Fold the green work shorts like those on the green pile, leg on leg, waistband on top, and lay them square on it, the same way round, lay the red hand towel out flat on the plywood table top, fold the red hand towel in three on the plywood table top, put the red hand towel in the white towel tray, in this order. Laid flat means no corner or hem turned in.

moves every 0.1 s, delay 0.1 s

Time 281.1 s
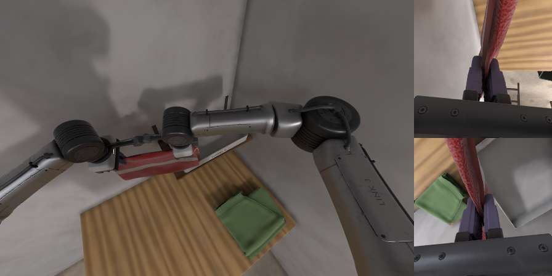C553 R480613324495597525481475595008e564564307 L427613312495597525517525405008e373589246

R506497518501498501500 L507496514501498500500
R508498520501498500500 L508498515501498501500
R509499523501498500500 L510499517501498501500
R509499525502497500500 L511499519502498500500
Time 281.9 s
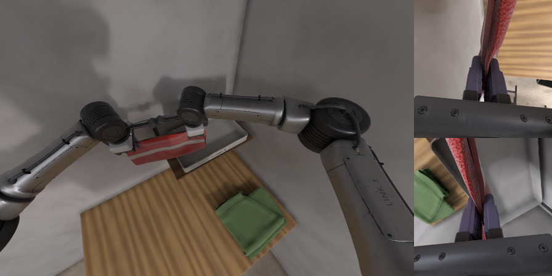C553 R487612344492596527473472592008e569565307 L435612328492596527524528407008e385588260

R512499531502496501500e503499500 L514499523502496500500
R512499530502496501500e503502500 L515499523502496501500
R512498530502496501500 L515498523502496501500
R512500529502496500500 L514500522502497501500
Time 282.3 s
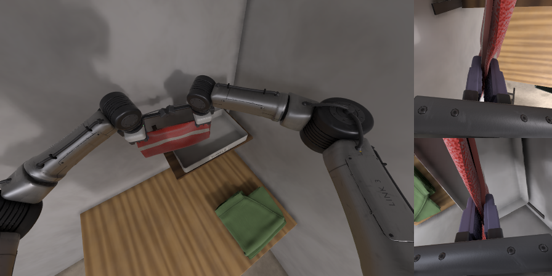C553 R492611357489595529468469590008e570566307 L442611338490595529529531409008e394587268

R511500528502496500500 L513500521502497500500
R510500527502496501500 L513499520503496500500
R510500524502496501500 L513499519503497501500
R510499522502496501500 L512500517502497501500e518495511
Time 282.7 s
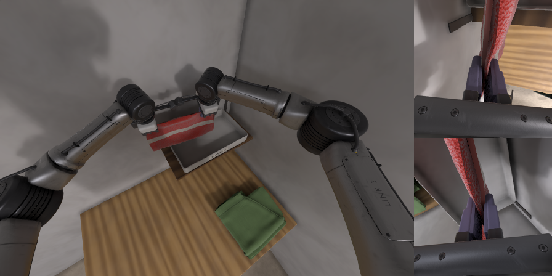C553 R497612370487595530463468587008e569568307 L448611347488594531534533412008e403587273

R509499521502497501500 L511500516502497501500e516494509
R508500519502498500500 L510500515502497501500
R508501518502498500500 L510501514502497500500
R508502517502497501500 L510501513502497500500
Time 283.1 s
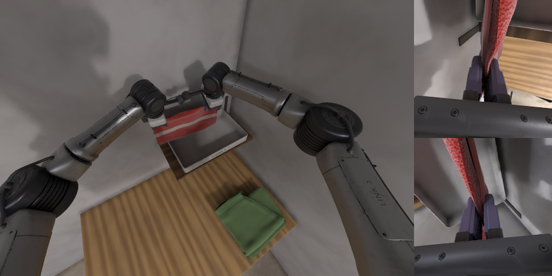C553 R502612379485594531460465585008e567569308 L453612355486594532537535414008e410585277

R508502517502497501500 L510501513502498501500
R508502517502498501500 L510501513502498501500
R508502516502498501500 L509502513502497501500
R508502515502498500500 L509503512502497501500
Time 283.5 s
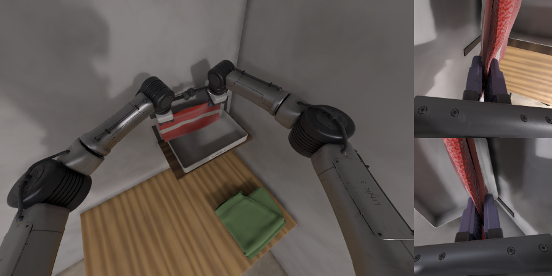C553 R505613386482593533458463583008e565571308 L457612360484593534539537416008e417584280

R507503514502498500500 L509504511502497501500
R506504514502498501500 L508504511502497501500
R506504513502498501500 L508503510502498500500
R507503512502498501500 L508503509502498500500
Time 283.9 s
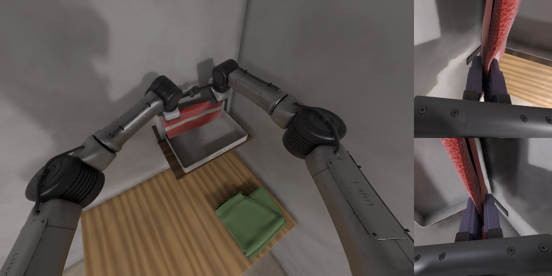C553 R508614392481592534456461581008e561573308 L461614365481592535542540418008e424584282

R507503511502498501500 L507504509502498501500
R506504510503498501500 L507504508502498501500
R503502507 L504502505
hold
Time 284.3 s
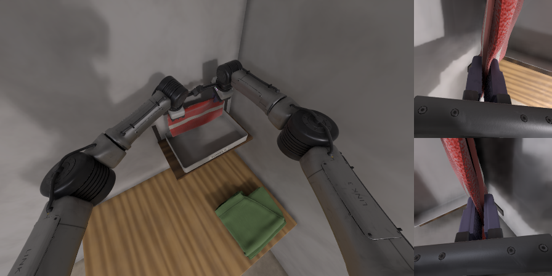C553 R510616396478591536454458578007e559574308 L464616368480591537543542420008e429584283

R500500500
L500499500501499500500
hold
hold
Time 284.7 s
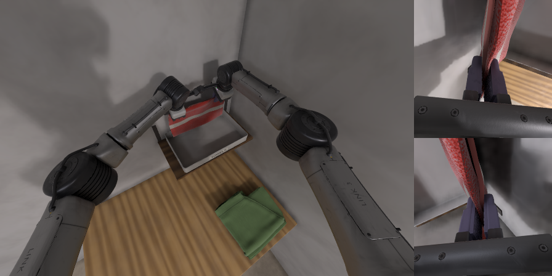C553 R510616397479591537454458578007e559574308 L464616369480591537544542421008e429584283

hold
hold
hold
hold
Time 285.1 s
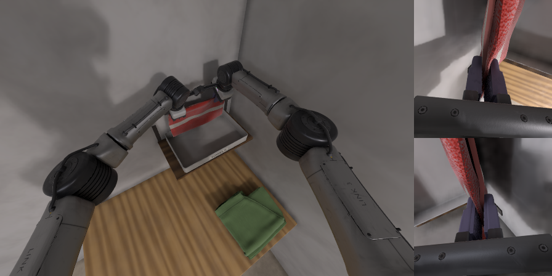C553 R510616396479591536454458578007e559574308 L464616369480591537544542421008e429584283

hold
hold
hold
L500500500
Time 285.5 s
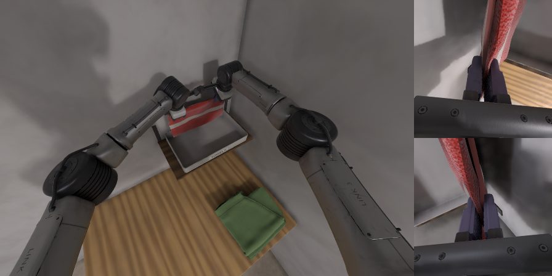C553 R510616396479591536454458578007e559574308 L464616369480591537544542421008e429584283

hold
hold
hold
hold
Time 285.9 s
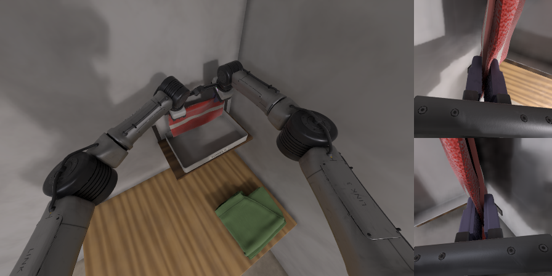C553 R510616396479591536454458578007e559574308 L464616369480591537544542421008e429584283

hold
R500503500500499500500 L499504500
R499507500 L499508500
R499510500 L499510499500499500500
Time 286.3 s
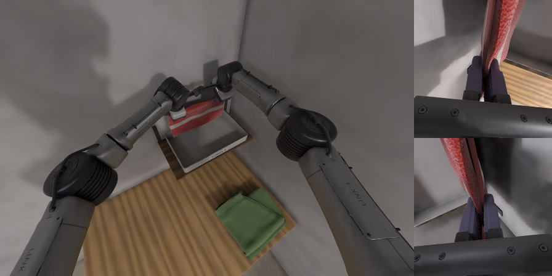C553 R510617396478591536454458578007e559575308 L464617369480591537544542421008e429585283

R499510500 L500510499
R500510500 L500510500
R500510500 L499510500
R500511500 L499511499e498503500
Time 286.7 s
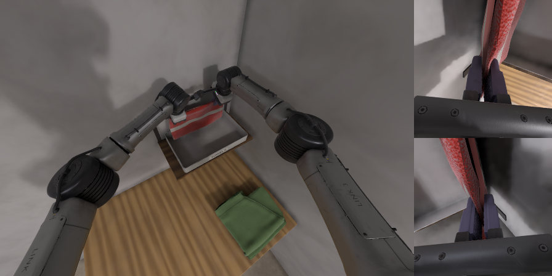C553 R510622396478591536454458578007e559578307 L464622368480591537544542421008e429587283

R499512500 L500512499
R499512500 L500511500
R500511499e502502500 L500512499
R501512498 L501512498
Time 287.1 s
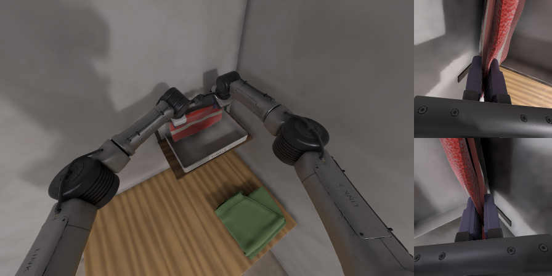C553 R510627396478591536454458578007e558580307 L464627368479591537544542421008e429589282

R502512496 L502512496
R503513494499499499500 L503513494499499499500
R505514492 L504514492
R505514491499500499500 L505514491499500499500
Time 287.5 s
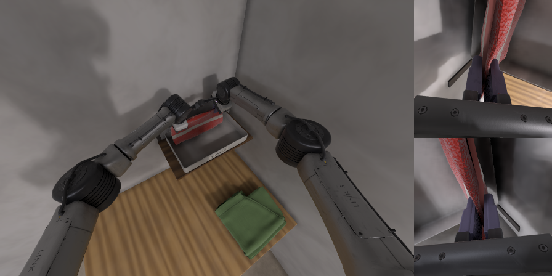C553 R511633393479591535453459578008e562582307 L465633365480591536545541421008e428593281

R506513490498500499500 L506514490498500499500
R506513490498499499500 L505513491498499499500
R506513491498499499500 L505512491498499499500
R506513491498500498500 L506513490498500498500
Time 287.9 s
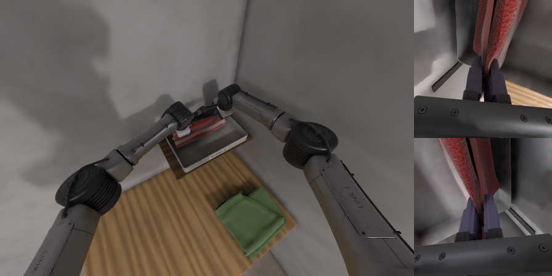C553 R514639389480593532453462580008e568585307 L467638361481592533545538419008e427597280

R506512490498500498500 L506513490497500498500
R507511489497499498500 L506512490497499498500
R507511490497499498500 L507511489497499498500e498504498
R506511490497500499500 L506511489497500499500
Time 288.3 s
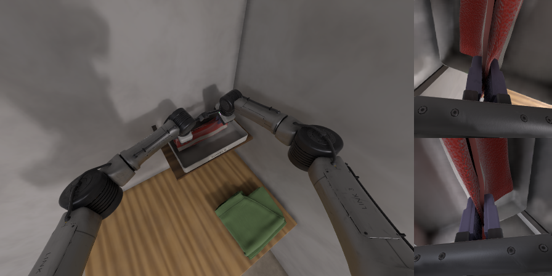C553 R517644385483594529452466581008e572587306 L470644357484594529546533418008e427600279

R506511490497500499500 L505510491497500499500
R506510491497499498500 L506511491497500498500
R505510491 L506510491
R505509492498500498500 L505509492498499499500
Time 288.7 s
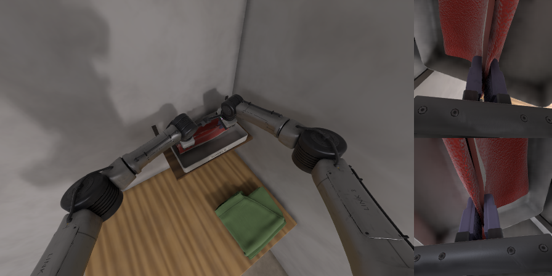C553 R519648381484595526451470582008e575589305 L473648353485595526546530417008e426603278

R505509492 L505509493497499499500
R504509493498500499500 L504508493498500498500
R504509493497500499500e502500500 L503508493498500498500
R504508493 L503509493498500499500
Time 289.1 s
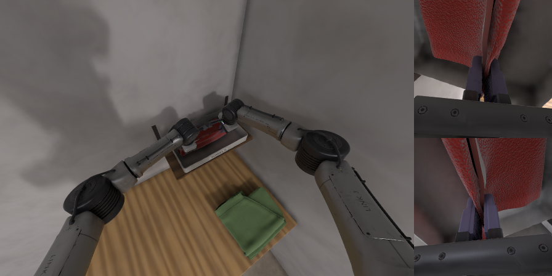C553 R521652377486596523451473583008e577590305 L474652349487596523547527416008e426605277

R504507495498499499500 L505508494498500499500
R504508494 L504507494
R503507494498500499500 L503507494498500499500
R503506495 L503507495
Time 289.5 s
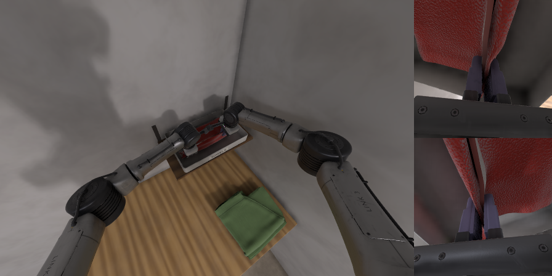C553 R522656375487597521450476583008e579591304 L476655347488597522547524415008e427608276

R503506495499500499500 L503507495
R503506495499500499500 L502506495498499499500
R503506496499500499500 L502505496
R502504498499500499500 L502503498
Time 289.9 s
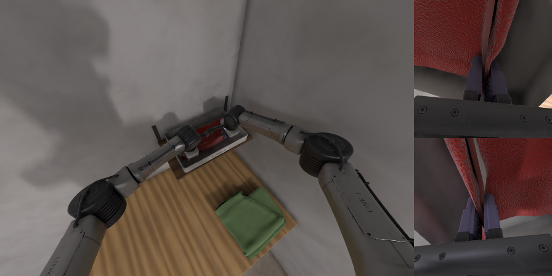C553 R523658373488597520450477584008e580592304 L477658345489597520548522415008e427609276

hold
hold
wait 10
R501501498499500499510 L501501499500501500510
R502501497499500499513 L501501497499501500513
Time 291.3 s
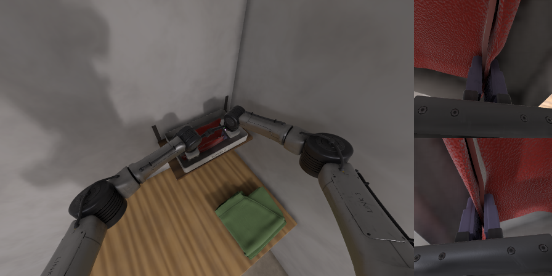C553 R524658373489597519450478584008e580592304 L478658345489597520547523415008e427610276

R502501497498500499500 L502501496498500499500
R502501496498500499519 L502501496497499498519
R502501496497500498500 L502501496497500498500
R502501496497500498512 L502500496497500499507
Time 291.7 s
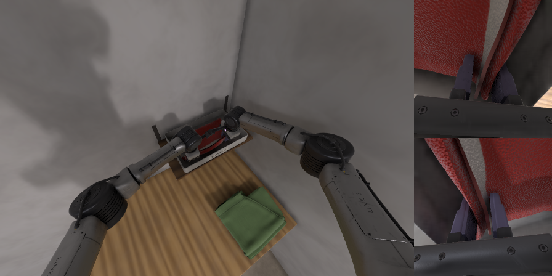C553 R525659371491598516450481584027e581592304 L478659343491598517548519414027e427610275

R501500497497500498500 L502500497497500499500
R502500497497500498507 L502500497497500498506
R502500497497500499500 L502500497497500498500
R502500497497500499500 L502500497497500498500
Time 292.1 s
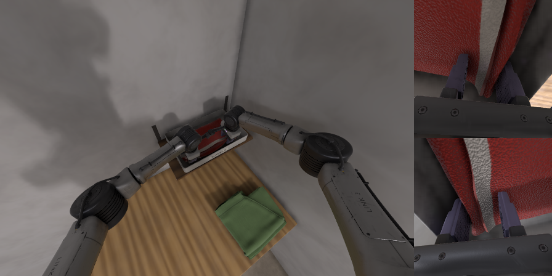C553 R525659370493599512450486585040e580592304 L479659342493599512548514414040e428611275

R502500498498500499500
R500499499499500499500
L499499500499500500500
R500499500
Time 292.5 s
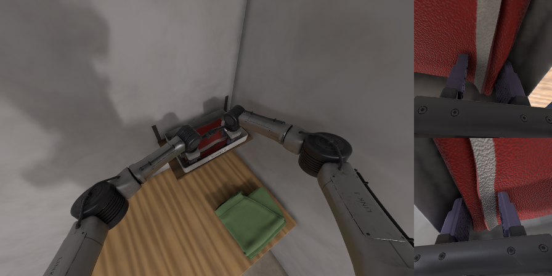C553 R526659369494599510449488585040e579591304 L479659341494599510548511413040e428611275

R500497500499500499500 L500497500e498495502
R500494500 L501495499499500499500
R500493500499500500500 L500493499
R501493499498500500500 L501493499499500499500
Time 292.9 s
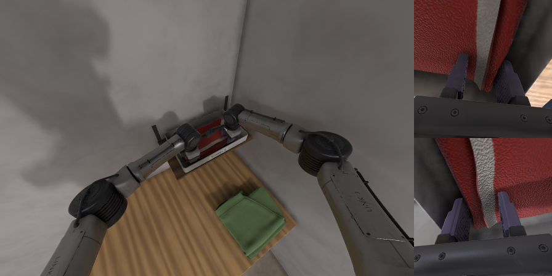C553 R526657369495599509449490586040e579590304 L480657341495599509548510413040e427609276

R501493499498500499500 L501492499499500499500
R500492500 L500492500498500499500
R500491500499500499500 L500492500
R500491500 L500491500
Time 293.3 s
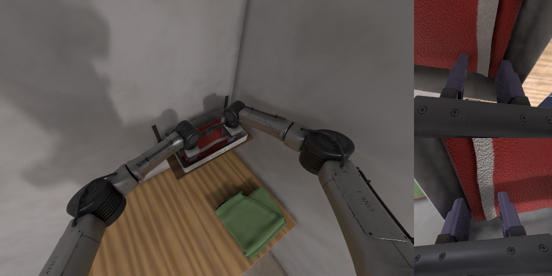C553 R526653369496600507449492586040e579588305 L480653341496600507549508413040e427608277

R499491500 L500491500499500500500
R499491500499500500500 L499491500
R499490501 L499490500
R498489501e498491502 L498489501
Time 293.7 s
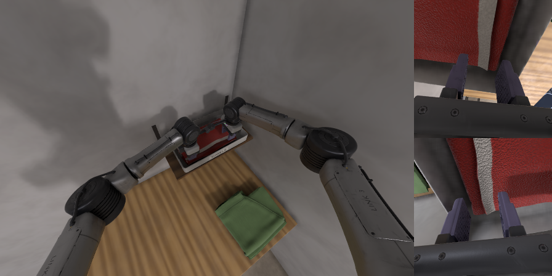C553 R526649369496600506449493586040e579587305 L479649341496600506549507413040e426606277

R498489501 L498489501500500499500
R498489501500500499500 L498489501
R497488501 L497488501499500500500
R496487501 L496487502
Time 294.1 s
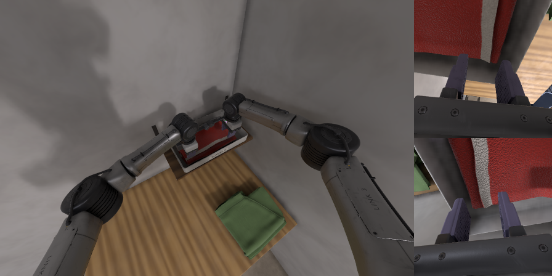C553 R525644369497600505449494586040e578583306 L478644341497600505549506413040e426604278

R496487502499500500500 L496487502
R495487502 L495487502
R495486502 L495486502
R496486502 L496486502
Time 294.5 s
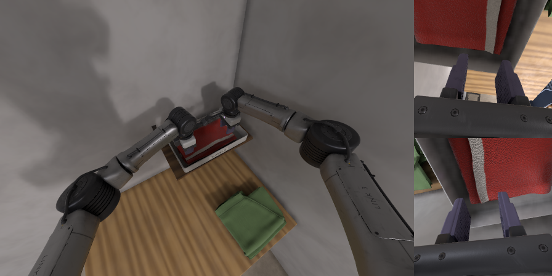C553 R523637370497600505449495586040e577581306 L476637342497600505549506413040e424601278

R498492501 L498492501
hold
R500500500
L500500500
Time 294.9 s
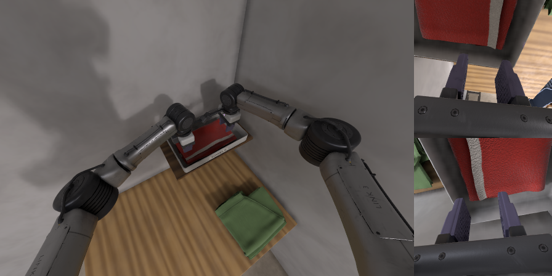C553 R522636370497600505449495586040e576580306 L476636342497600505549506413040e424600279

R499499500500500500507 L498499500499500499508
R495497496 L492496496
R489494492499501499515 L486494492500501500516e483497496
R487492490 L482493491500502500500
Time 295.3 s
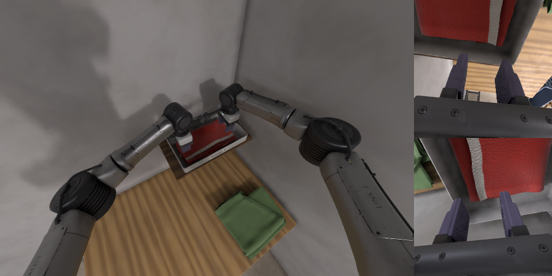C553 R520635369498600504450495586054e575579307 L473635340498600504548505412043e420599278

R486492489500501500510 L480492491499502500521
R487493488500502500500 L480493489499502500500
R486494488499502500508 L480493488499502500511
R485494488 L479494488
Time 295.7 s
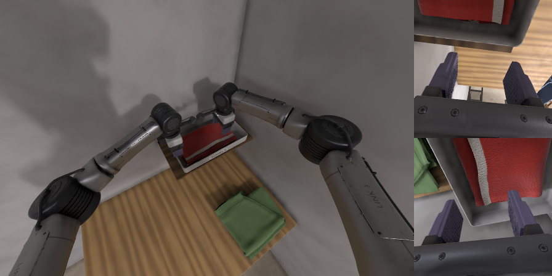C553 R513631363498600503452496588072e574577307 L463631335498600504545504411072e411599274

R485494487499501500508e496493501 L479494488500502500508
R485494486500502500500 L478495487500502500500
R485495486500502500503 L477495487499502500500e477497488
R484495485499502500500 L477496487499502500500
